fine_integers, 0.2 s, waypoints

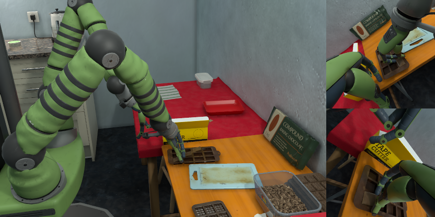R 573 -19 30, 30 -5 -95, 30 95 4, 17, tips 14 23 146, 23 62 144, 6 47 143. L 451 69 97, 0 0 -100, -100 6 0, 39, tips 16 -2 145, 15 -79 143, 6 -34 81. Camera 373 -1097 718, 12 91 -40, 99 -14 -4
57306,-1914,2960,4331,27945,-92,1686,1431,2253,14650,2277,6152,14385,580,4726,14332,45063,6876,9736,-21550,22849,-67,3945,1555,-171,14533,1530,-7850,14343,612,-3381,8112

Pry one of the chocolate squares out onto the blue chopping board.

58426,-2067,3410,4317,27939,2,1330,1464,2477,14654,2238,5898,14312,578,4718,14334,45028,6885,9694,-21568,22866,-109,3938,1507,-152,14532,1523,-7840,14436,628,-3338,8081
